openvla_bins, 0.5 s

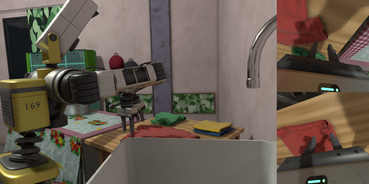R -53 195 1160, 5 99 12, -71 -5 70, 46. L 12 172 1424, 26 91 33, -71 -5 70, 33. Base. Camera 400, -5 -99 -12

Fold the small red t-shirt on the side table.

129 155 132 128 128 128 107 128 141 129 127 130 130 77 128 128 128
